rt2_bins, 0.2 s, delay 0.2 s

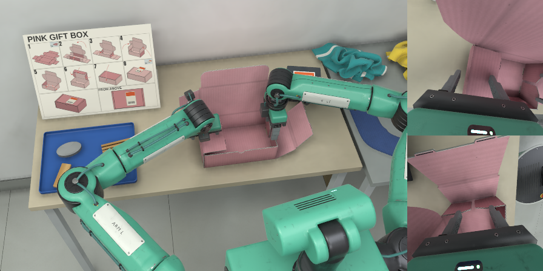R 608 -129 85, -1 1 -100, -99 10 1, 66. L 631 90 94, 35 -16 -92, -8 -99 14, 68. Base. Camera -208 282 1286, 57 -13 -81, -24 -97 -1

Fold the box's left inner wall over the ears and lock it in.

0 128 128 128 128 128 128 99 128 127 113 142 123 128 152 128 128 128
